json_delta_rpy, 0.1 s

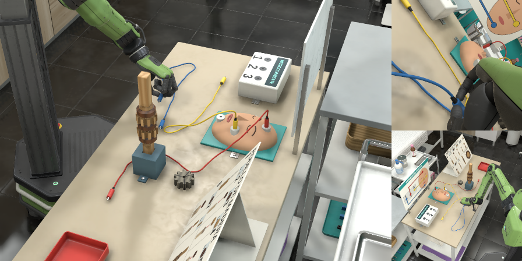R 333 -483 46, -5 -34 -94, 91 -41 10, 2, tips 18 35 106, 19 58 108, 7 45 64, -10 43 57. Base. Camera 184 -1967 1155, 13 76 -64, 99 -17 0

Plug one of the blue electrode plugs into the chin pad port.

{"arm": {"position": {"x": 19.3, "y": -5.1, "z": 6.0}, "rotation": {"roll": 3.2, "pitch": -4.0, "yaw": -2.1}, "grip": 0.00}}
